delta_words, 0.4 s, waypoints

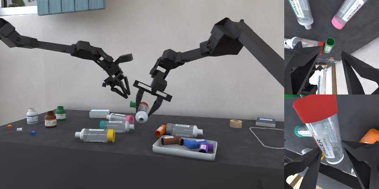R 4 176 857, -40 91 -10, 91 40 5, 42. L -60 118 957, 60 80 5, 17 -18 97, 44. Camera 1060, 0 12 99, 100 -1 0

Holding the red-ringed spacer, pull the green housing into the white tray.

R right 0 close 10 L right 18 down 28 near 1 tipleft 1
